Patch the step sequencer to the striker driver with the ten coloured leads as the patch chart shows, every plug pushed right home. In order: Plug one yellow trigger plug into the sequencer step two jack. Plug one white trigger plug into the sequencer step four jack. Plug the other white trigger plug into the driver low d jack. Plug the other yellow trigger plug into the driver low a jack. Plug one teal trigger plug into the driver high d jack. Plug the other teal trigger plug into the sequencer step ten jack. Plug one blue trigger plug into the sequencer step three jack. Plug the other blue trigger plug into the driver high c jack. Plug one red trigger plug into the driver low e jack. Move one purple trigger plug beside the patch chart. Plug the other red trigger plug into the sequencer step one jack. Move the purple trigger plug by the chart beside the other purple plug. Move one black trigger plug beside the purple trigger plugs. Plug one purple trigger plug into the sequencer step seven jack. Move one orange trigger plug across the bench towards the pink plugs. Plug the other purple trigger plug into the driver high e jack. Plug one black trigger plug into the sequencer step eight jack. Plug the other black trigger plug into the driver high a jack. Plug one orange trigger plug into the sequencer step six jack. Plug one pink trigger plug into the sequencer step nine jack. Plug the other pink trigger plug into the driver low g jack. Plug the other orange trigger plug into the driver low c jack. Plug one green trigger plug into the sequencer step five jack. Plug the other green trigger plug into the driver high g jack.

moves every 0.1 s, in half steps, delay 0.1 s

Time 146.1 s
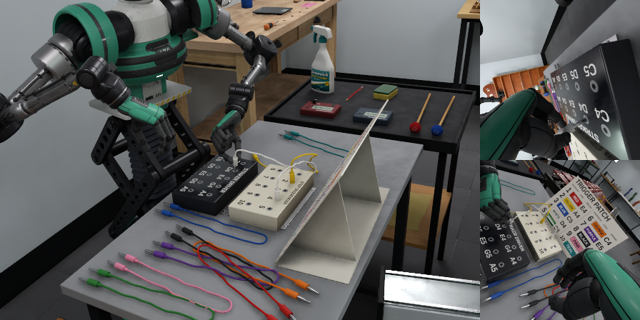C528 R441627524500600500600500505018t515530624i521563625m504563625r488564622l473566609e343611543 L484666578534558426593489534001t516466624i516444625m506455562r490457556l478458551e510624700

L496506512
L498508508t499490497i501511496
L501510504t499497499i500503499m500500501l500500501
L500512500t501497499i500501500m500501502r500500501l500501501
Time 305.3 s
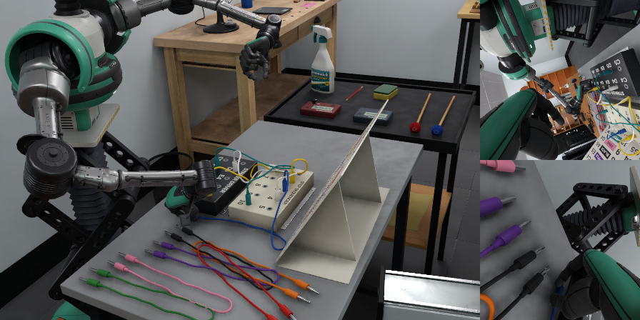C528 R455684533519588543408500540003t514534624i516560625m507544567r490541559l479540553e398613475 L506619618525543413596501528008t515470624i515437625m506457574r490460566l478461559e446570691

R500498500t501503499i500497499r500500502l500500502
R499488498
R500480500t501504499
R503478508500494500500i501496499m500500499r500501499l500500499
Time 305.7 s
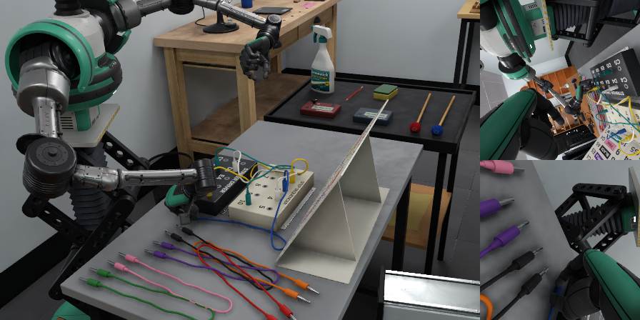C528 R455682533519588543408500540003t515534624i516560625m507543568r490541561l478540555e398612475 L507619618525543413596501528008t515470624i515437625m506457574r490460566l478461559e446570691

R509482520500488500500
R515490529501482502500t500503499i500498499m500501499r500501498
R516502530501482502500t500496501i499503501m499500507r500499506l501499505
R511514524500488500500t500499501i499501501m499500506r500498506
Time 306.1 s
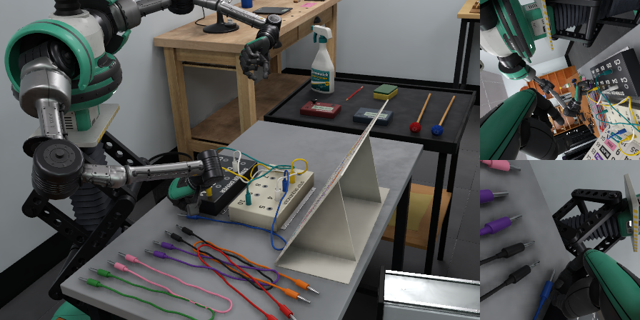C528 R457680538514588545404500530000t515538623i516557624m507544568r490541561l478540555e403616478 L507619618525543413596501528008t515470624i515437625m506457574r490460566l478461559e446570691

R503522512t500503499i500497499m500500502r500499502l501500502
R501520502t500498501i500502501m500500502r500500502l500500502
R499514496m500500502
R498506489
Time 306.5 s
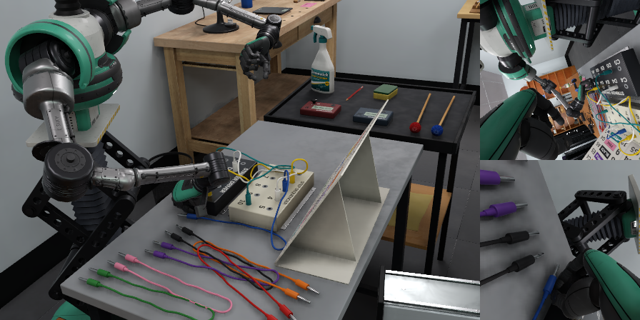C528 R458683539513588545404500528000t515537623i516558625m506543573r490540565l479539559e404618480 L506619618525543413596501528008t515470624i515437625m506457574r490460566l478461559e446570691

R494502485
R495500482t500499500
R495500482
R495500482
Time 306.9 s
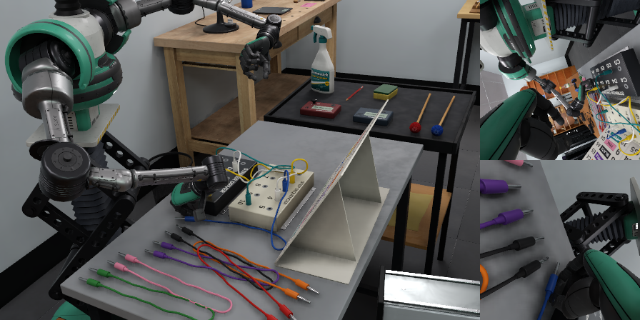C528 R457684536513588545404500528003t515534624i516560626m506543574r490540566l479539560e403617479 L507619618525543413596501528008t515470624i515437625m506457574r490460566l478461559e446570691

R494500480
R495500482
R495500486i499500500
hold
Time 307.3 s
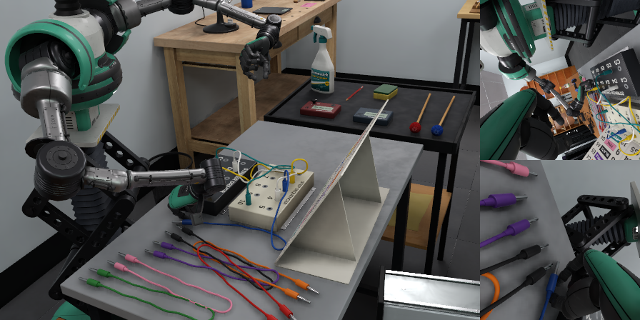C528 R456684532513588545404500528004t515533624i516560626m506543574r490540566l479539560e402616478 L507619618525543413596501528008t515470624i515437625m506457574r490460566l478461559e446570691

hold
R500500500
hold
R500498500t500497500i500502500
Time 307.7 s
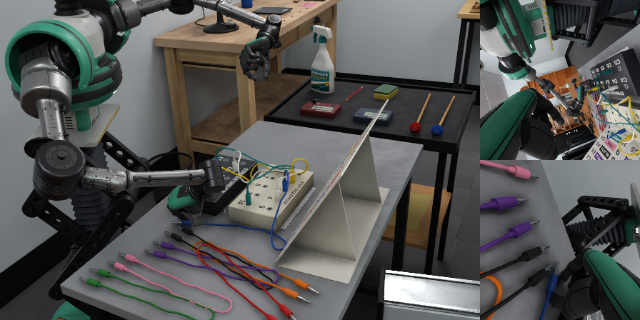C528 R455684532513588545404500528003t515534624i515561626m506543574r490540566l479539560e401615478 L507619618525543413596501528008t515470624i515437625m506457574r490460566l478461559e446570691

R500482500i500503499
R500460500498502501500i500503500
R502432499497508502500
R502408499494516502500
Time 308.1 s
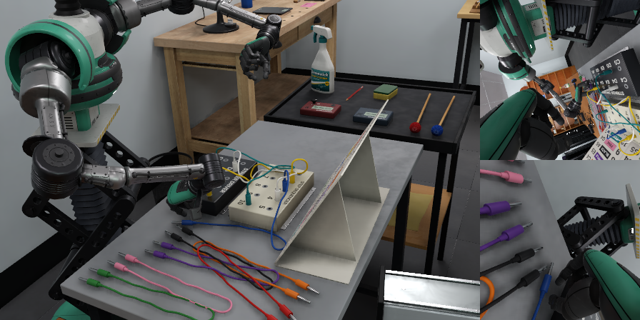C528 R455679532513589544404500529008t515531624i516563625m506544574r490540566l479539560e401614477 L507619618524543413596501528008t515470624i515437625m506457574r490460566l478461559e446570691

R502396499492524503500
R502394499491528504500e485438471
R502398499492530506500e489438476
R503408498490532507500
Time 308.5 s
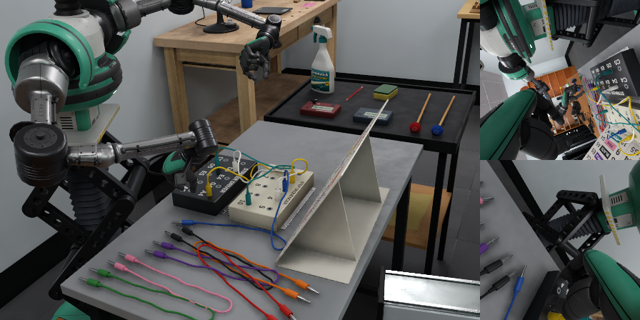C528 R456657531518592536411500545008t515531624i516563626m506544574r490540566l479539560e398603471 L506619618524543413596501528008t515470624i515437625m506457574r490460566l478461559e446570691

R505440497490540510500
R505474494486546512500
R506498491486552515500
R508508490486554515500
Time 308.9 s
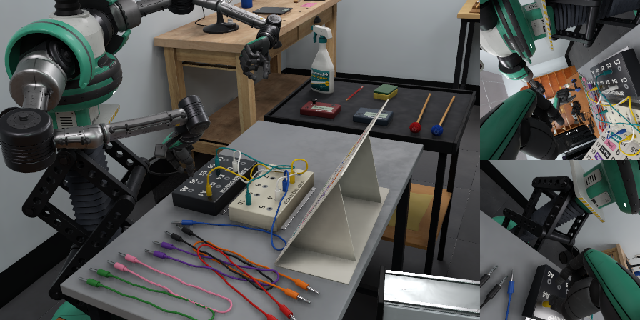C528 R457647529520596522428499569008t515531624i516563626m506544574r490540566l479539560e395593468 L506619618524543413596501528008t515470624i515437625m506457574r490460566l478461559e446570691

R509512492489556515500
R509514492490556517500
R509514489491556518500
R510516490491556518500
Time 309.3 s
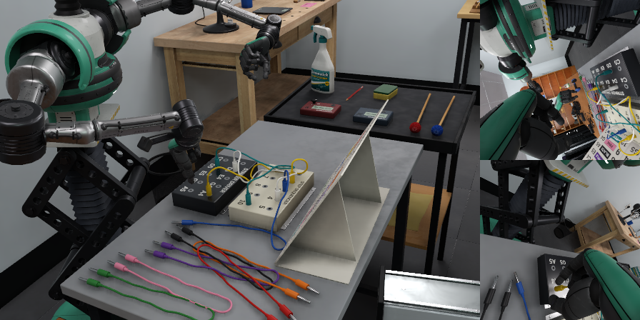C528 R459650527513599507461499592008t515531624i516563626m506544574r490540566l479539560e392588467 L506619618524543413596501528008t515470624i515437625m506457574r490460566l478461559e446570691

R509530489494552519500
R508550490497548517500
R507574493499544516500
R505588494499540513500
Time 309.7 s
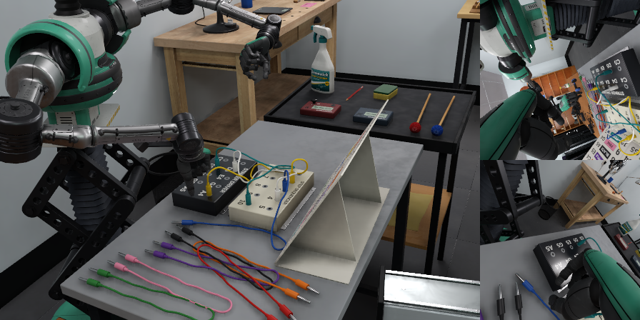C528 R460658524501600500497500600008t515531624i516563626m506544574r490540566l479539560e391588466 L507619618525543413596501528008t515470624i515437625m506457574r490460566l478461559e446570691

R504578495500530510500
R501554497500520507500
R502526499
R500508500
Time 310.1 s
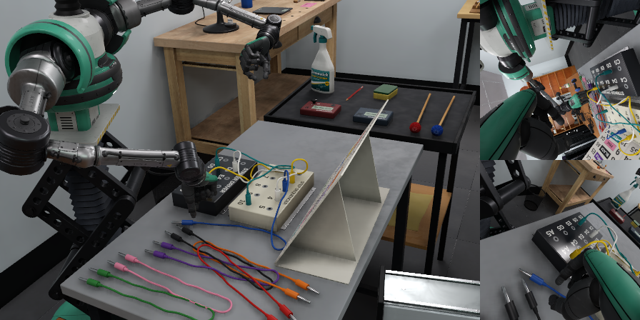C528 R460672524493600501516500599008t515531624i516563626m506544574r490540566l479539560e392594467 L507619618525543413596501528008t515470624i515437625m506457574r490460566l478461559e446570691

R500500500
hold
R498502501
R491510508
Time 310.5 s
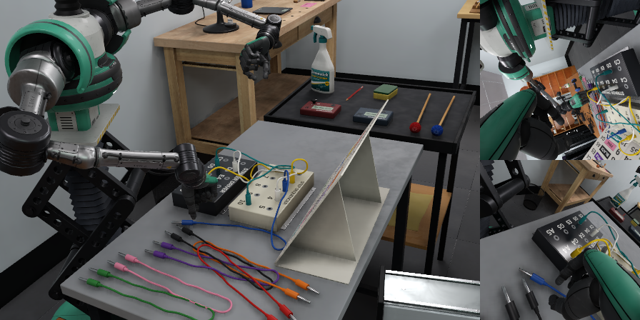C528 R460673524494600501516500599008t515531624i516563626m506544574r490540566l479539560e392595468 L507619618525543413596501528008t515470624i515437625m506457574r490460566l478461559e446570691

R481522518501496497500
R472532526501494497500
R472536529501494497500
R482536520
